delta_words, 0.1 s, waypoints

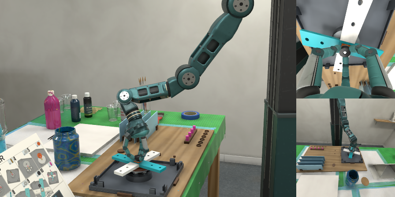R -59 639 1518, 0 100 2, -63 -1 78, 26, tips 0 -23 152, 17 10 152, -19 11 152. Base. Camera 753, -1 25 97, 100 3 0

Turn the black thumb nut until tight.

R right 2 up 1 tipnear 1 cw 38 close 15t500513494i486494493m516492492 B500500500
